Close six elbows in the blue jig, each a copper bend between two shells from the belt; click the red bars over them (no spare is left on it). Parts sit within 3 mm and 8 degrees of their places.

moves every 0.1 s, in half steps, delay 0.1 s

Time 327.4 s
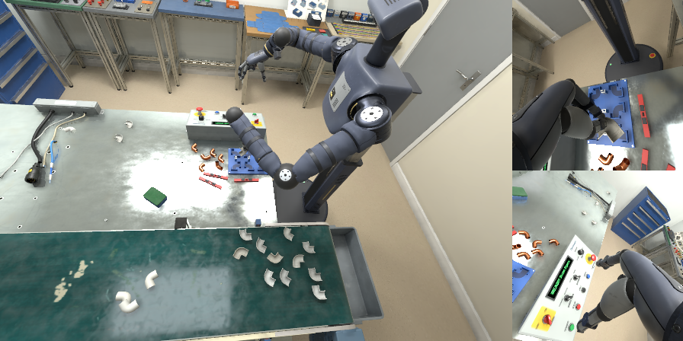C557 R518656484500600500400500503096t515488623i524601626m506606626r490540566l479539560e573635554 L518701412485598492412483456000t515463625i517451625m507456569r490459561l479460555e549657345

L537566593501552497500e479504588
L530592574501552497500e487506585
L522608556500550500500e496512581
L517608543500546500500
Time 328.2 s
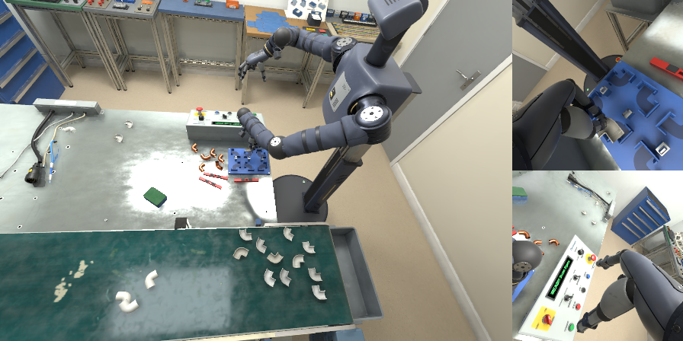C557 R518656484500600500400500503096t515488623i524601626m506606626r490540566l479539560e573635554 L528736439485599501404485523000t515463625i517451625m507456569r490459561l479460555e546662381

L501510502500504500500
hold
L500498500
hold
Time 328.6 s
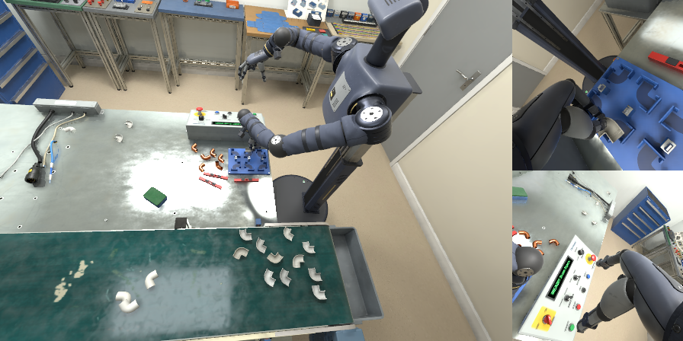C557 R518656484500600500400500503096t515488623i524601626m506606626r490540566l479539560e573635554 L529739440485599502405485526000t515463625i517451625m507456569r490459561l479460555e547663384

L500504500503492503500
L502512499509480505500
L502516499509480505500
L501518497505490502500
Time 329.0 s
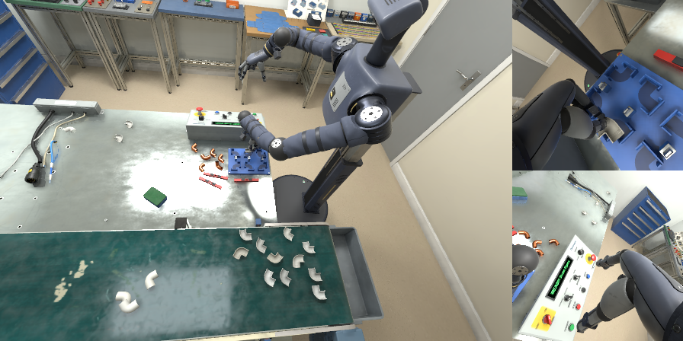C557 R518656484500600499400500503096t515488623i524601626m506606626r490540566l479539560e573635554 L529740440483598504403482516000t515463625i517451625m507456569r490459561l479460555e548664381

L502520499
L500522500
L498520501
L500516500
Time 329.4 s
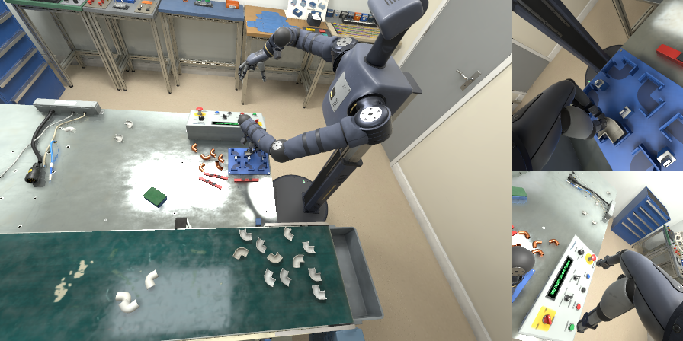C557 R518656484500600500400500503096t515488623i524601626m506606626r490540566l479539560e573635554 L529745440482598505403482514000t515463625i517451625m507456569r490459561l479460555e549666381

L500512500
L500510500t502494498m500500499
L500506500t501497499i499500500
Lt499500500i500499500m500500501
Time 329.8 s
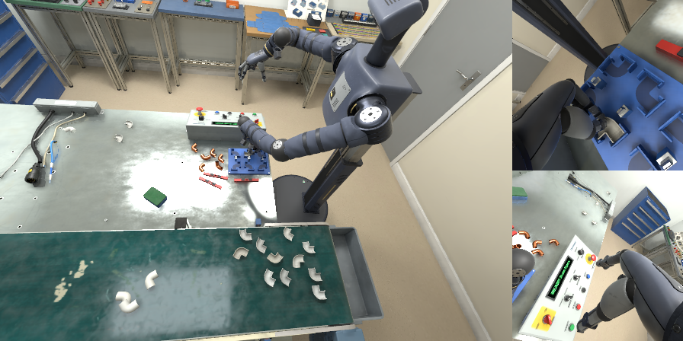C557 R518656484500600500400500503096t515488623i524601626m506606626r490540566l479539560e573635554 L528748440482598505403482514000t515463625i517451625m507456568r490459561l479460555e550667383

Lt500501500i500498501m500500501
Lt500503500i500497501
Lt500503500i499495502
Lt500508500i498488501m500500501r500500501l500501501
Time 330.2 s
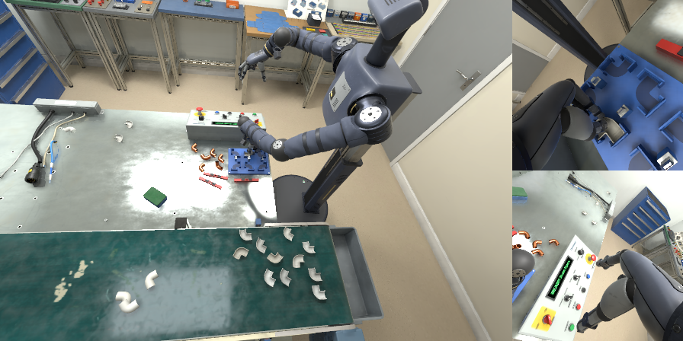C557 R518656484500600500400500503096t515488623i524601626m506606626r490540566l479539560e573635554 L528748440482598505403482514000t515466625i517449626m507456569r490459561l479460555e550667383

Lt500504500i498490500m500500503r500500502l500500502
Lt500500499i499493499m500500504l500500502
Lt500497499r500500502l500500502
Lt500497500r500500502
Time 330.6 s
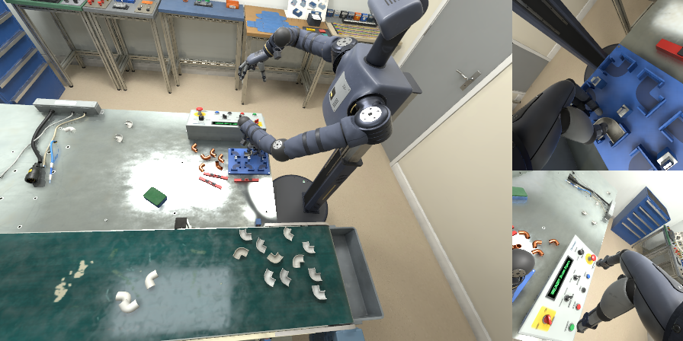C557 R518656484500600500400500503096t515488623i524601626m506606626r490540566l479539560e573635554 L528748440482598505403482514006t515469624i516440626m507456573r490459563l479460557e550667383

L500492500m499500501r500500502l500500501
L500482500r500500502l500500501
L500468500
L499456498l500501501
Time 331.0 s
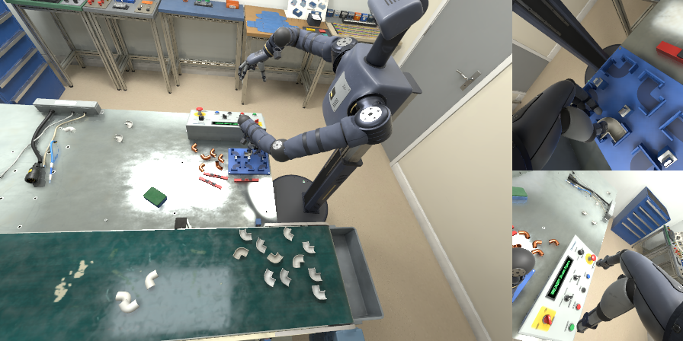C557 R518656484500600500400500503096t515488623i524601626m506606626r490540566l479539560e573635554 L529745440482598505403482514004t515467625i516439625m506456574r490459566l478460559e550667382

L500454500
L500462500l501501501
L502476499
L500488500
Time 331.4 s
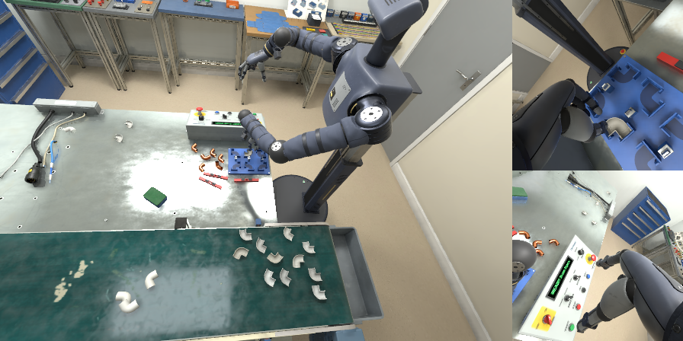C557 R518656484500600500400500503096t515488623i524601626m506606626r490540566l479539560e573635554 L528736440482598505403481514004t515467625i516439625m506456574r490459566l479461560e547664378

hold
L500500500
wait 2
Le510514503
Le519526505
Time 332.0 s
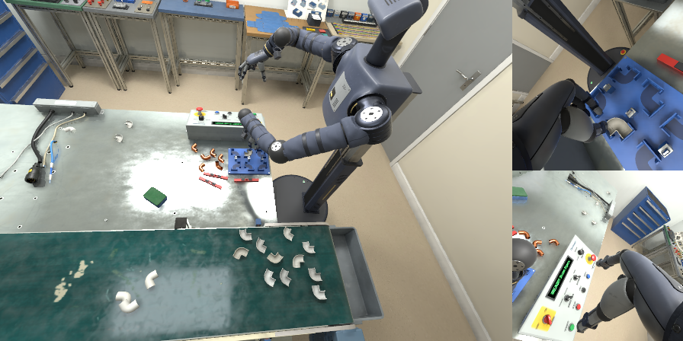C557 R518656484500600500400500503096t515488623i524601626m506606626r490540566l479539560e573635554 L528735440482598505403482514004t515467625i516439625m506456574r490459566l479461560e547664378

Le522526506
hold
hold
hold
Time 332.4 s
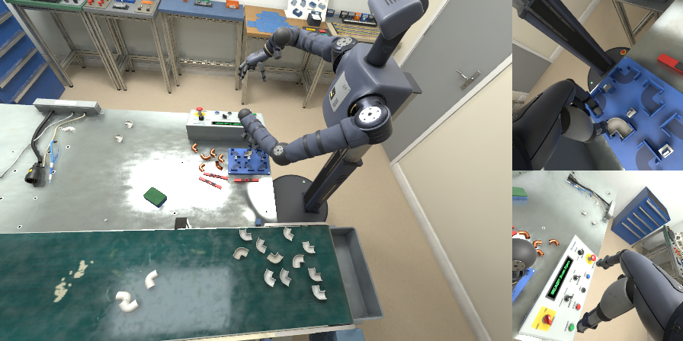C557 R518656484500600500400500503096t515488623i524601626m506606626r490540566l479539560e573635554 L529735440482598505403482514004t515467625i516439625m506456574r490459566l479461560e551668379

L500472500
L500438500
L500404500e464456476
L500382500e445420470
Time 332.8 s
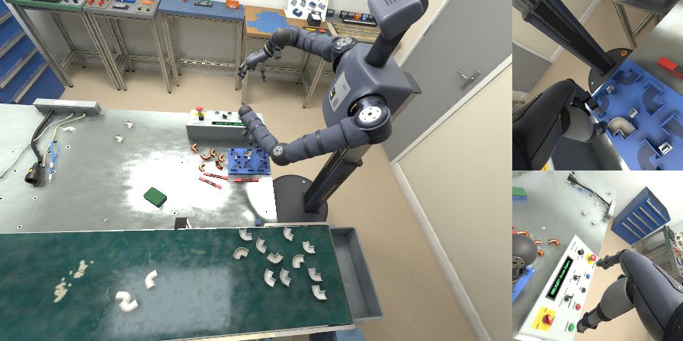C557 R518656484500600500400500503096t515488623i524601626m506606626r490540566l479539560e573635554 L528728440482598505403482514004t515467625i516439625m506456574r490459566l479461560e549667377

L500372500e445406475
L499372498499494498500e450398477
L503378497499468498500e462408466
R499498498t500504502i500499500m500496500 L504386490500438500500
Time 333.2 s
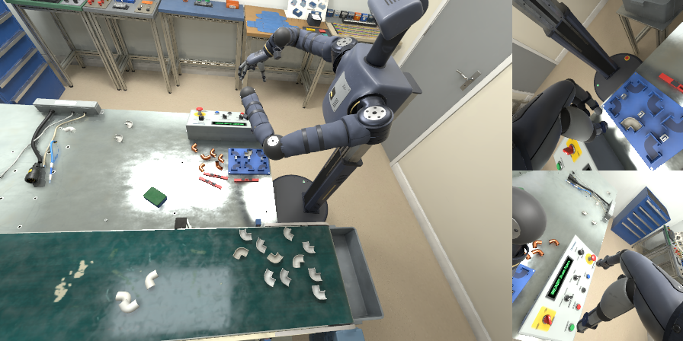C557 R518656484500600500400500503096t515488623i524601626m506606626r490540566l479539560e573635554 L528701440481598505403481512004t515467625i516439625m506456574r490459566l479461560e538647371

R494496485t500512502i500491500m500488500 L507398465500426500500
R485492469500498500500t500512501 L511414435500424500500
R473488444500496500500t500511500i500494498m500489499 L513444410502424499500
R459484420500494500500i500493499m500489500 L516470396502424499500e548492367
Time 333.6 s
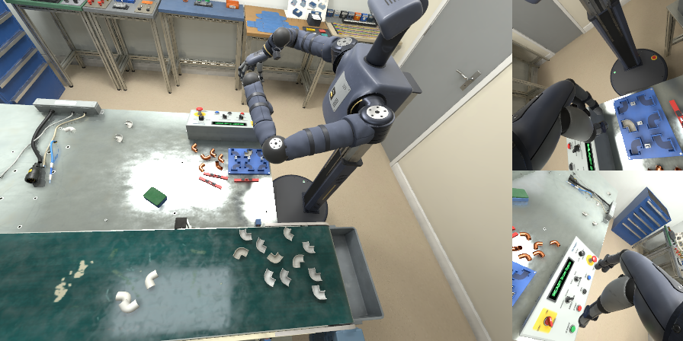C557 R516656481500600499400500502083t515497624i523593626m506596626r490540566l479539560e569635551 L530679432480598495409480463004t515467625i516439625m506456574r490459566l479461560e537638355

R449486400502492499500i500489500m500488500 L518490389499424498500e565490362
R444492387501492502500t500504498i500488500m500488500 L517498387499424498500
R442496383501492502500t500511500i500488500m500488500 L517500387500426500500
R443500385501492502500t500513500i500493500m500493500 L518500389500426500500
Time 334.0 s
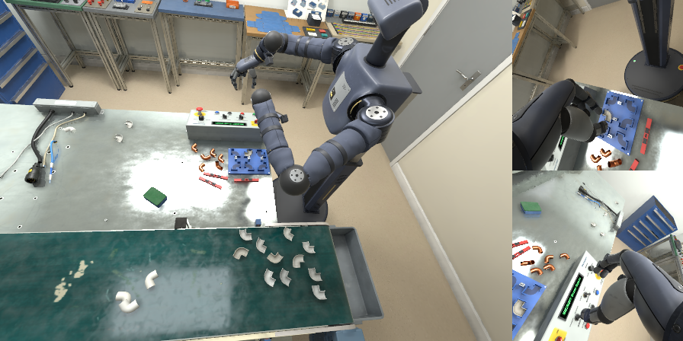C557 R506653460501600500400501497062t515504624i523581626m506581625r490540566l479539560e552636533 L534675408487598485445480419004t515467625i516439625m506456574r490459566l479461560e551636325

R444516387499492503500t500512500i500495500m500495500e452494403 L520500389499426498500
R446538392498492501500t500501500i500499500m500499500 L520500389499426498500
R454568413499492503500t500501500i500496500m500496500r500500499l500500499 L517500387500426500500
R466600436499492503500t500502500i500498500m500498500r500499500l501500500 L517500387498426501500
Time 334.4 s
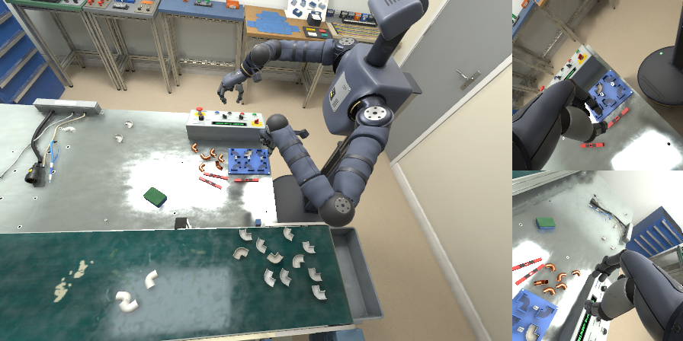C557 R493657435501600500400501491041t515517624i523573625m506573625r490540566l479539560e540635510 L539675383497598480498480402004t515467625i516439625m506456574r490459566l479461560e577630302

R478620461499492503500t500505500r500500501l500500501 L518500389497424499500
R487628477498492501500t500501500r500500501l500500501e518554491 L518498389499424498500
R490632485498492501500t500504499i500498499m500498499r500500499l500500499 L517498387500426500500
R490632485499490503500t500503500i501500500m501500500r500500499l500500499 L517500387498426501500e613438502
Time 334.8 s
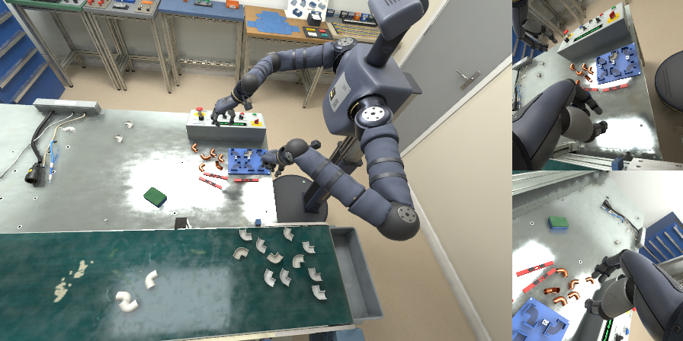C557 R488681424501600501401501484037t515520624i523571625m506571625r490540566l479539560e542646502 L543675358509598482552480417004t515467625i516439625m506456574r490459566l479461560e607616292

R491634482499490503500t500504500i500499500m500499500 L518500385499426498500
R491634484498492501500i500499500m500499500r500501498l500500498 L518500383499426498500
R491634484498492501500t500499500i500501500m500501500r500500501l500500501 L518502385499426498500
R491632484498492501500t500499500e521542461 L519500387498426501500
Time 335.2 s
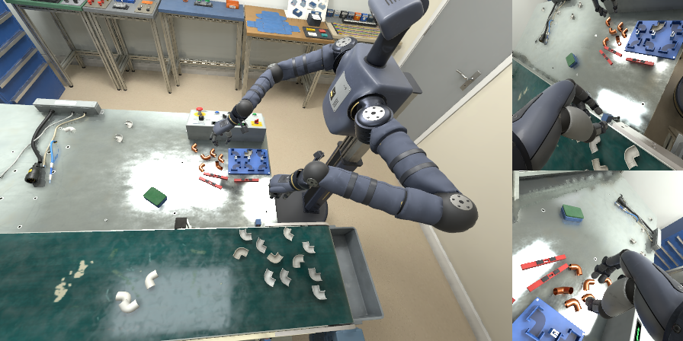C557 R485710419501600500403501477031t515524624i524570625m506570625r490540565l479539559e547657497 L548675332518598490589479459004t515467625i516439625m506456574r490459566l479461560e630603294

R492620486498494501500e518532458 L521498386498426501500
R494602490499494503500 L518498385499426498500
R497572493 L520500384499426498500
R497544497500498500500 L520502384500426500500e516494507
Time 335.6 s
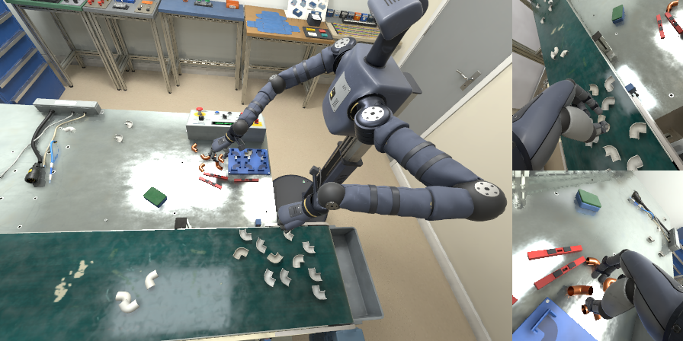C557 R483735416500600500404501472034t515523624i524571625m506571625r490540566l478539560e551665487 L552674307521598501597479514004t515467625i516439625m506456574r490459566l479461560e640596298

R498522501500498500500 L521502386500426500500e505502502
L520504389499426498500e495502498
L519522393499426498500e482506492
L517546403499426498500e468516485
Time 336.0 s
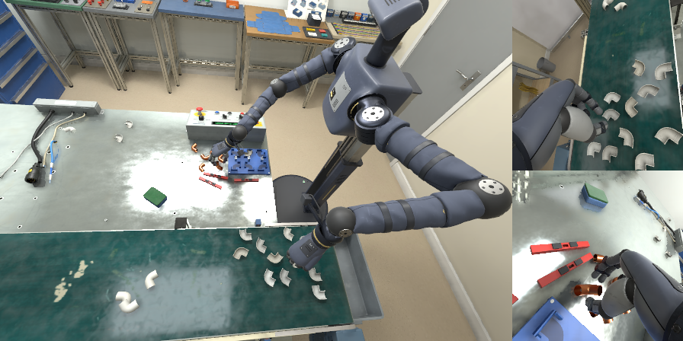C557 R483741415500600500404500471034t515523624i524571625m506571625r490540566l478539560e552666484 L557675282517598514573478564004t515467625i516439625m506456574r490459566l479461560e642596299

L512578428500436500500
L507602454500450500500
L503606480499472498500
L499598498497492499500
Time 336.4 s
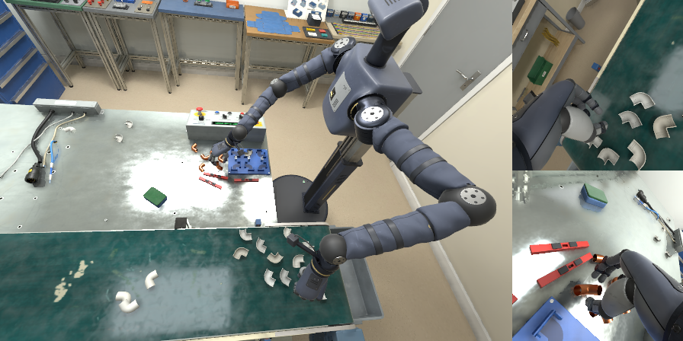C557 R483741415500600500404500471034t515523624i524571625m506571625r490540566l478539560e552666484 L560691265509597521534477591004t515467625i516439625m506456574r490459566l479461560e633600295

R501500502 L500572504
L500542504
L499518503
hold
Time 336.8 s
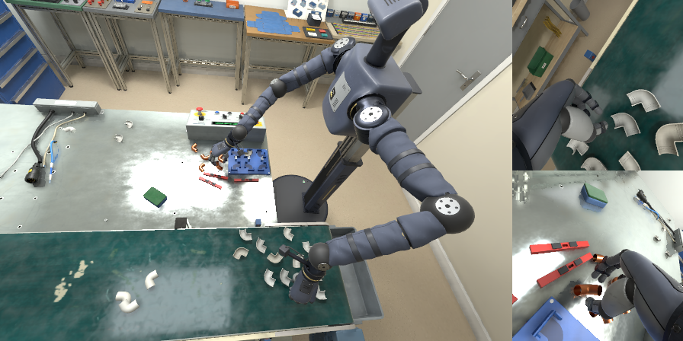C557 R483741415500600500404500471034t515523624i524571625m506571625r490540566l478539560e552666484 L560707265509597521531478592004t515467625i516439625m506456574r490459566l479461560e626605293

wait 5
R501500502
hold
hold
hold
Le506508500
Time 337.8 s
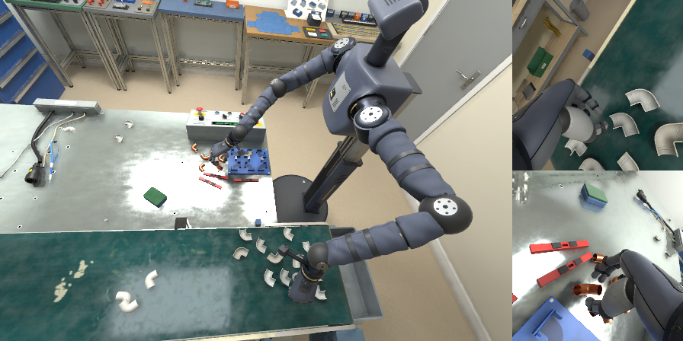C557 R483741415500600500404500471034t515523624i524571625m506571625r490540566l478539560e552666484 L560707265509598520531478592004t515467625i516439625m506456574r490459566l479461560e625605293

Le515516500
Le515520500
Le518520501
Le518522501
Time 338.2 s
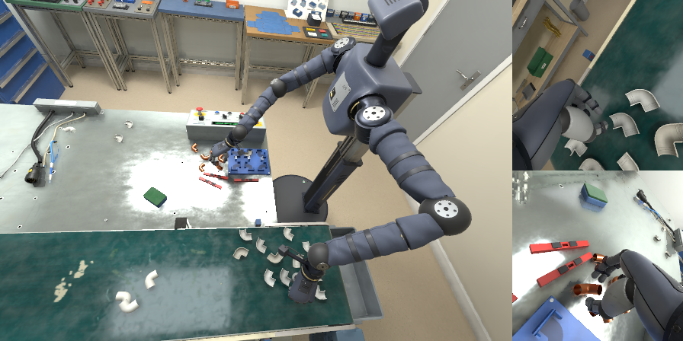C557 R483742415500600500404500471034t515523624i524571625m506571625r490540566l478539560e552666484 L559707265509598520531478592004t515467625i516439625m506456574r490459566l479461560e628608293

Le520528501
Le518528501
Re500500500 Le516528502
R500500500 Le517532506
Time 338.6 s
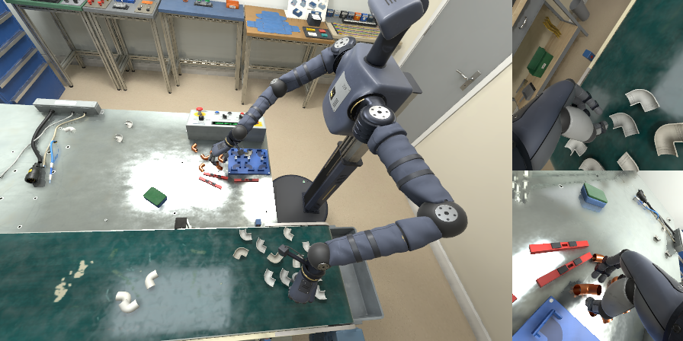C557 R483741415500600500404500471034t515523624i524571625m506571625r490540566l478539560e552666484 L559707265509598520531478592004t515467625i516439625m506456574r490459566l479461560e631614293

L500498500e515532505
Le520534507
Le518538508
Le516538508
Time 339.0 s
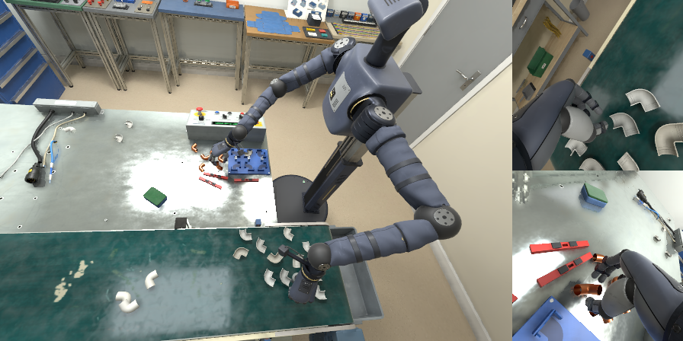C557 R483741415500600500404500471034t515523624i524571625m506571625r490540566l478539560e552667484 L560707265509597520531478592004t515467625i516439625m506456574r490459566l479461560e635621295

L500498500e515546511
Le516548513
Le512550514
Le511554517
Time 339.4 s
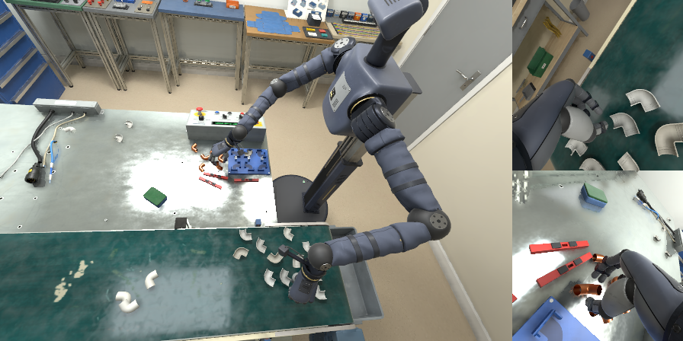C557 R483741415500600500404500471034t515523624i524571625m506571625r490540566l478539560e552666484 L559707265509597520531478592004t515467625i516439625m506456574r490459566l479461560e639631297

Le506558519
Le505560522
Le501560523
Le498562527
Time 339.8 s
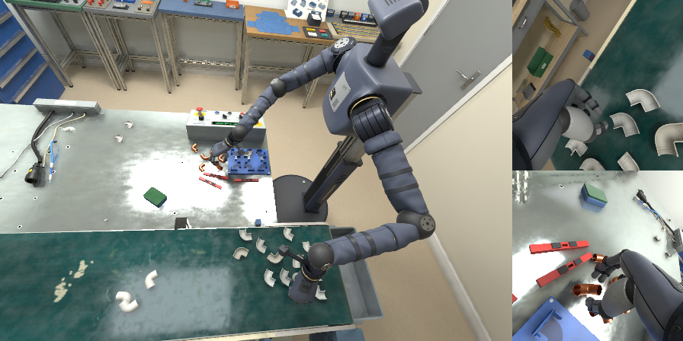C557 R483741415500600500404500471034t515523624i524571625m506571625r490540566l478539560e552666484 L560707265509597521531478592004t515467625i516439625m506456574r490459566l479461560e640644301

Le492562529
Le489560530
Le483560533
Le486544525
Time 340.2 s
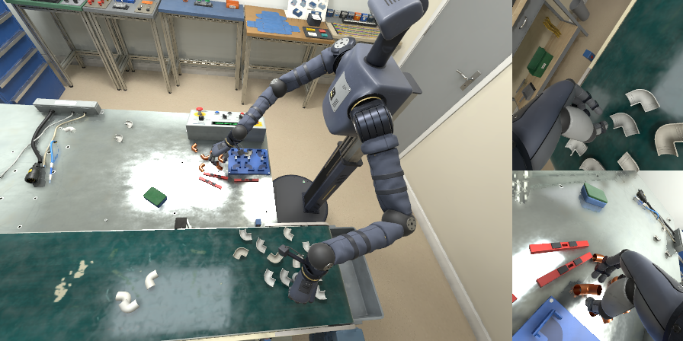C557 R483741415500600500404500471034t515523624i524571625m506571625r490540566l478539560e552666484 L559707265509597521531478592004t515467625i516439625m506456574r490459566l479461560e639657307

hold
hold
R504482516500490500500t500501500i500499500m500498500 L493504503500512500500
R508470531500482500500t500510500i500490500m500490500 L484514504500522500500
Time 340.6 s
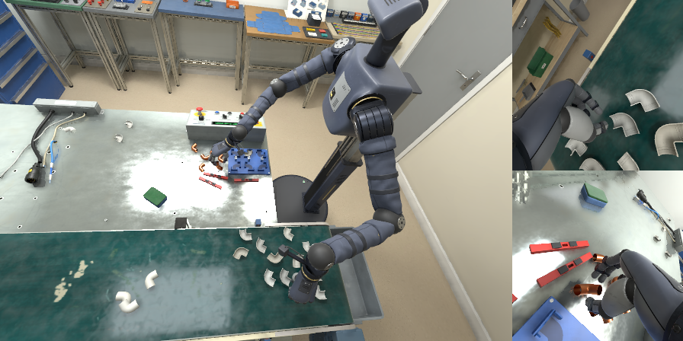C557 R483741415500600500404500471034t515523624i524571625m506571625r490540566l478539560e552666484 L559707265509597521531478592004t515467625i516439625m506456574r490459566l479461560e637663311

R509490539498480501500t500503500i500499500m500499500r500500499l500500499 L489528504500516500500
R511518537498480501500t500504499i500498499m500498499r500500497l500500498 L495536504500506500500
R507518523500486500500t500503500i500495500m500495500r499500500l501500500 L500534500
Rt500503500i500496500m500496500r500500501 L499524498e497512510
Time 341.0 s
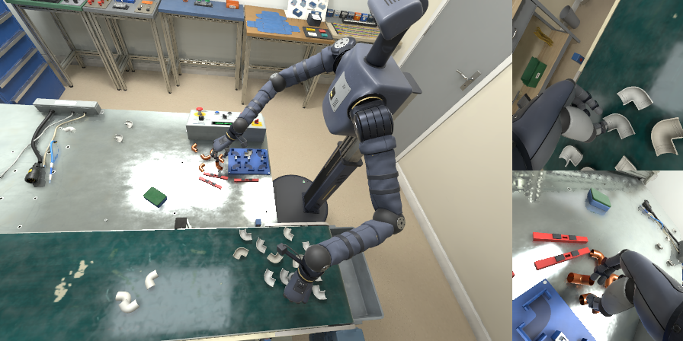C557 R485740423500600500410499457025t515528624i524567625m506567625r490540565l478539559e552666495 L557713266512597520541477588004t515467625i516439625m506456574r490459566l479461560e636663310

Ri500496500m500496500l500500501 L502518499
Rt500499500i499500500m500499500 L502510499t500495500i500504500
Rt500503500i500498500m500498500r500500499l500500499 L500504500t500494500
Rt500502500i500498500r499500500l501500500 L499502503t500494500i500505500
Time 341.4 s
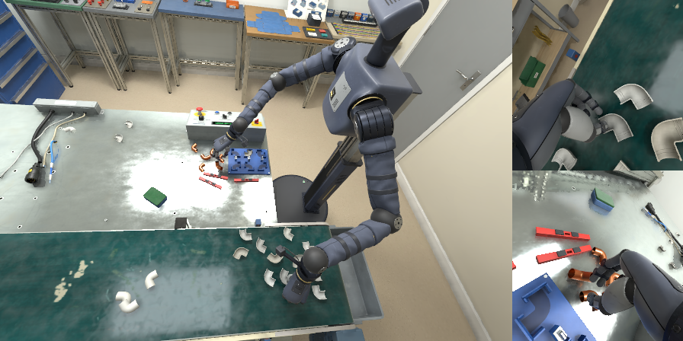C557 R485740423500600500411500455017t515530624i524562625m506562625r490540566l479539560e552666496 L558717265512597520541477588003t515466625i516440625m506456574r490459566l479461560e636664312

R500500500i500499500 Lt500495500i500505500
Rt500503499i500498499m500498499r500501498l500500498 L500500500t500495500i500505500
Rt500501500i500499500m500499500r501500500l500501500 Lt500498500
Rt500503500i500499500m500499500r500500499l500500499 L500498500t501495498i501504498m500500499r500500498l500499498
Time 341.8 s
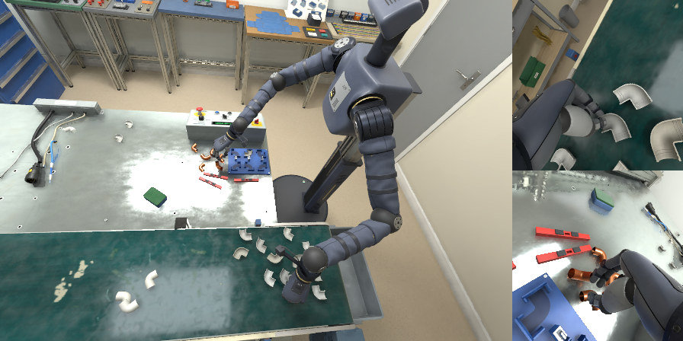C557 R485740423500600500411500455013t515533624i524560625m506560625r490540565l479539559e552666496 L557717266511597520541477588000t515460625i516445626m506456574r490459566l479461560e636665312

Rt500502500r500500498l500500498 L500490500i501504498m501500497r500500497l500500498
Rt500498500i500501500m500501500r500500501l500500501 L500478500t501493498i501505498r500500497l500500497
Rt500498500 L500464500m500500497r500500497
L501458502m500500497l500499498
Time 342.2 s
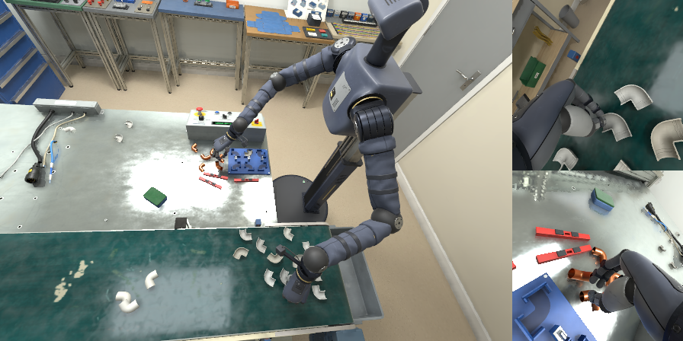C557 R485741423500600500411500455010t515535624i524560625m506560625r490540564l478539558e552666496 L557715266511597520541477588000t515459624i516446625m507456572r490459564l479461558e636664311

L501462502
L500468500
L500482500
hold
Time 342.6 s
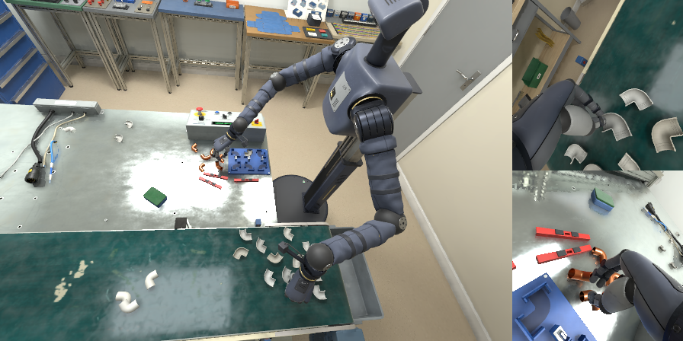C557 R485740423500600500411500455013t515533624i524561625m506561625r490540566l478539560e552666496 L557707266511597520541478588000t515458625i516445626m507456569r490459562l479460556e636661309

hold
hold
hold
R499518503t500503500i500496500m500496500
R499536503
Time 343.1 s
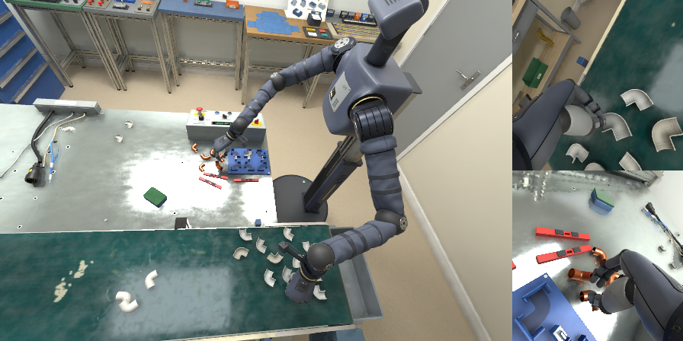C557 R485741423500600500411500455012t515533624i524561625m506560625r490540566l479539560e552666496 L557706266511597520541477588000t515458625i516445626m507456569r490459562l479460556e636661309

R501538502t500503500i500496500
R500528500i500499500 Lt500495498r500499499l500500499
R495514493t500503500i500499500m500499500r500500497l500500498
R490512491 L500500500
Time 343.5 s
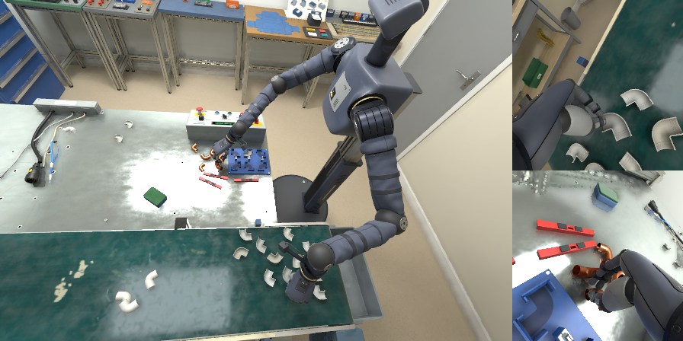C557 R485747423500600500411499455006t514536624i524556625m506557625r490540566l478539560e553668492 L558706266511597520541477588000t515458625i516445626m507456569r490459561l478460555e636661309

R487512488t502503499r500500497l501500497
R487512488r500501498
R487512490t502501500r500500502l500500502
R490512491t502501501r500500502l500500502
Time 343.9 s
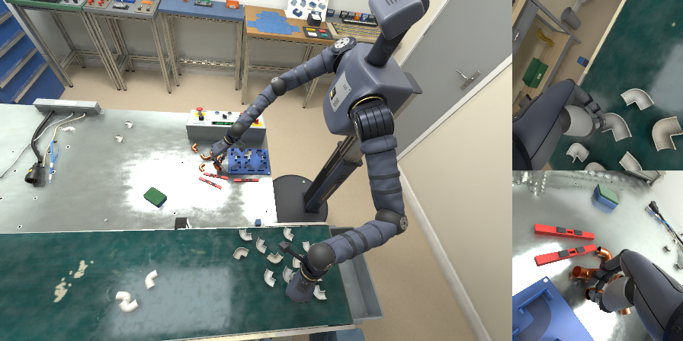C557 R482747421500600500411500455004t513537623i524556625m506556625r490541562l479539556e553667488 L558706266511597520541477588000t515458624i516446626m507456569r490459561l478460555e636661309

R490512491t502501500m500499500r500500503l500500502
R493510492t502503499i500499499r500500499l500500499
R497496499t502503500i500501500m500501500r500500501l500500501
R500478506t502501501i500501501e492490527
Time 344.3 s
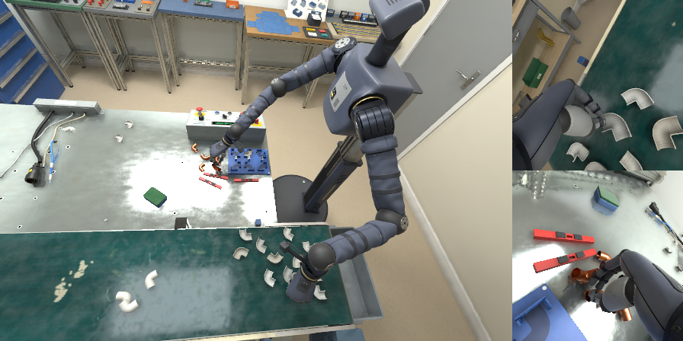C557 R481746419500600500411500455003t514538623i524555624m506555625r490540564l479539558e552666484 L558706266511597520541477588000t515458624i516446626m507456569r490459561l478460555e637661309

R504454509i500501501 L498498501
R510444509t500495500i500505500m500505500
R507462506t500487500i500513500m500513501
hold
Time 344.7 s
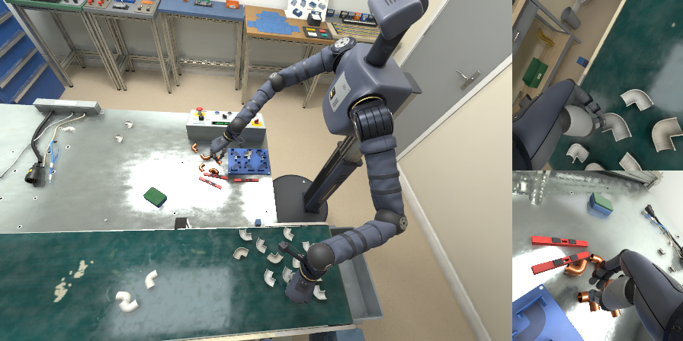C557 R482737420499600500411499455010t515535624i524559625m506559625r490540566l479539559e550664492 L557706266511597520541477588000t515458624i516446626m507456569r490459561l478460555e636661309

R500502500m500507500
Ri500502500
hold
hold
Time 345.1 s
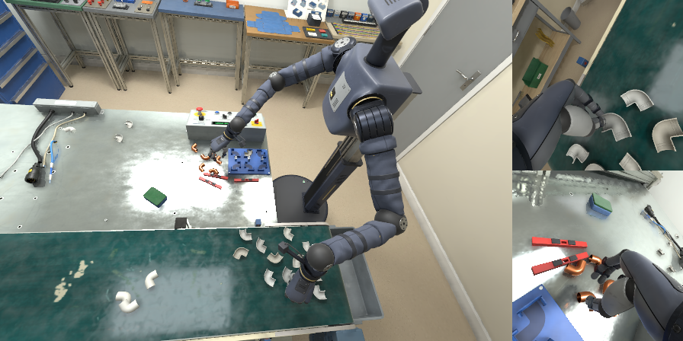C557 R482737420500600500411500455029t515525624i524569626m506569625r490540566l479539559e550663493 L557706265511597520541477588000t515458624i516446626m507456569r490459561l478460555e636661309

hold
hold
hold
hold
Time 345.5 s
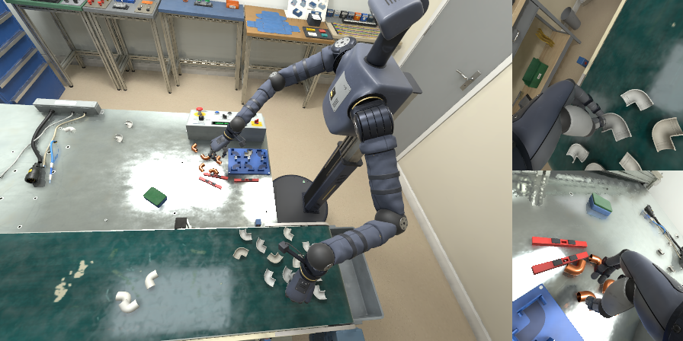C557 R482737420500600500411500455030t515525624i524569626m506569625r490540566l479539559e550663493 L557706266511597520541477588000t515458624i516446626m507456569r490459561l478460555e636661309

hold
R501488508499506498500t500498500i500502500m500502500
R501484519499512498500
R503500533500522500500t500498500m500502500
R506522541500528500500
